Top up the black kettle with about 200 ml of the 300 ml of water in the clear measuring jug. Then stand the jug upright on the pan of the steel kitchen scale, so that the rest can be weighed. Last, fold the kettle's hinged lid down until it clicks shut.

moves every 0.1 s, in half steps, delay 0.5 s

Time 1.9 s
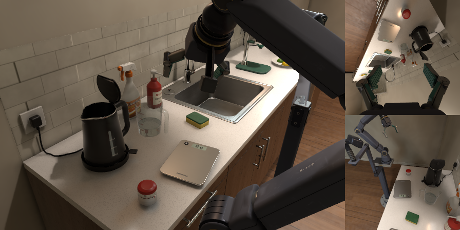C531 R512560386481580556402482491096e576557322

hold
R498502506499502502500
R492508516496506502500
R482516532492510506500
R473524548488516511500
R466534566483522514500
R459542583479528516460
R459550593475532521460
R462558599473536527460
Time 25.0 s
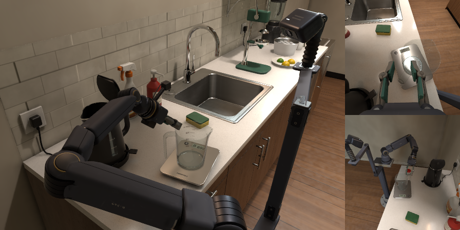C531 R502627446553568551572495431040e452594345

R491484511500488500460
R485474518500480500500
R478466526499472502500
R469456534499460502500
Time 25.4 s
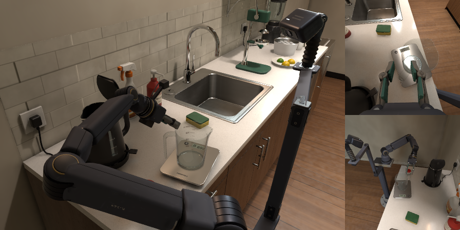C531 R502627445553568551572495431040e452594345

R464450540499452502500
R459450544499448502500
R457452545500448503500
R456456544499446504500
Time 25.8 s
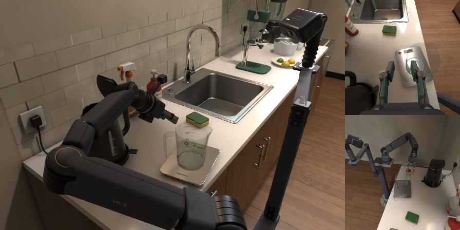C531 R498621449545568557581495442037e455586344

R454460540497446503500e578426531
R449464536499446502500
R443468534500446503500
R437470526499448504500
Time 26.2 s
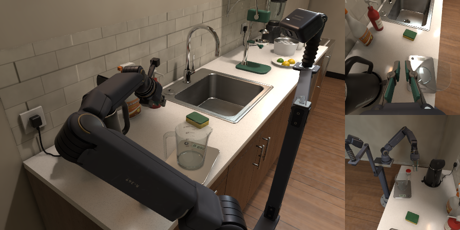C531 R490610459520569569597496477003e467567346

R433474518497450503500
R436482512499456502500
R445488506500464503500
R459494502500476503500
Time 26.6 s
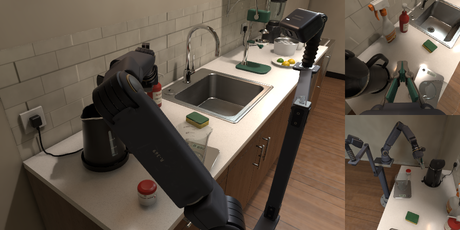C531 R479602468490571570598497517000e484553354

R473498498499486502500
R486502498499492502500
hold
R500500500
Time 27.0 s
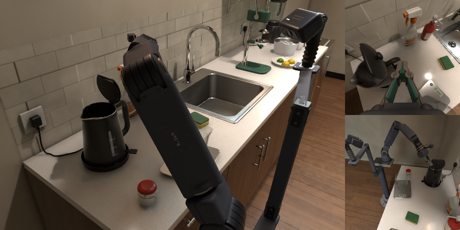C531 R465597471466571562587499548000e492551361

hold
R498500499
R495502493
R488504483
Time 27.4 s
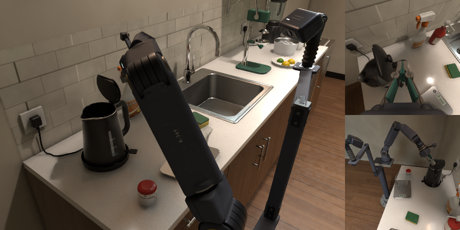C531 R461597471461571559584500554000e492551363

R477504468e493496471
R467506455
R461516444
R456524440
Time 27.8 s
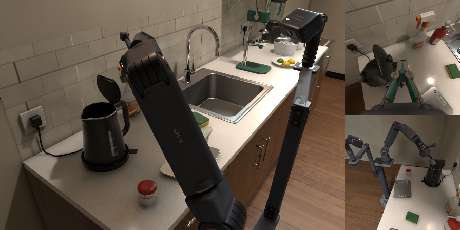C531 R461597470461571559584500554000e492551363

R458532444
R466540451
R475544461
R480542471
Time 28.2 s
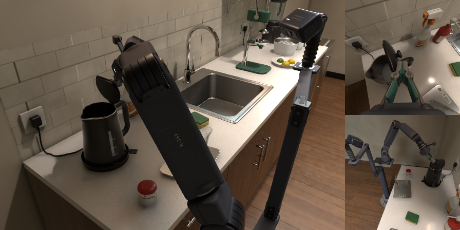C531 R454599461461571559584500554000e492549355

R487536481
R491530490e488506498
R497522495
R498514496
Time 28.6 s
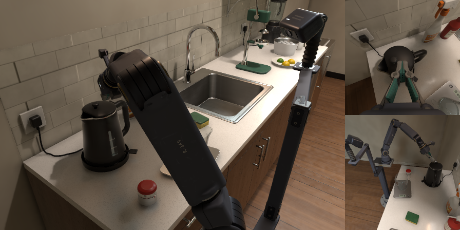C531 R446608450461570560584500554000e491548348

hold
hold
hold
R503492497
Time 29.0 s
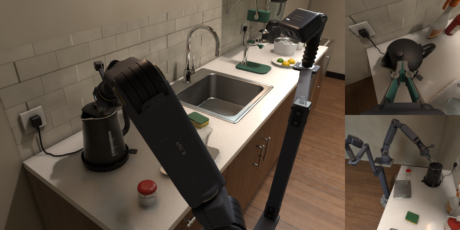C531 R444614447462571559584500554000e489549347

R506482492500500500540
R510466485500500500540
R512454479500500500540
R516442474500500500540
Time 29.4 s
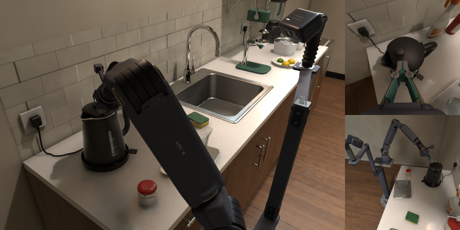C531 R444615447461571559584500554000e489549347

R519434471500500500540
R517438473500500500540
R515448479500500500540e516494472
R510462485500500500540e507498480
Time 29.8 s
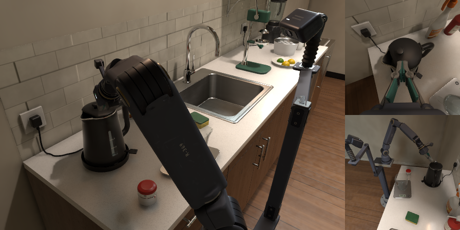C531 R446608444461571559584500554004e493547343

R506476489500500500540
R503490497500500500540
R500498500500500500540
hold
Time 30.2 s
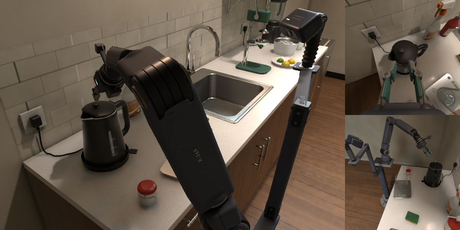C531 R450595438461570559584500554038e499544335

hold
hold
hold
hold
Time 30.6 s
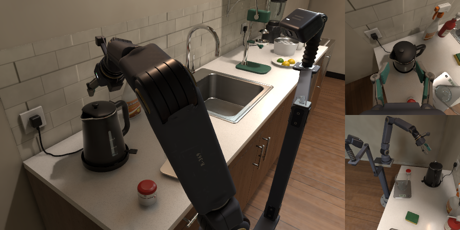C531 R451591437461571559584500554074e500544334

hold
hold
hold
hold
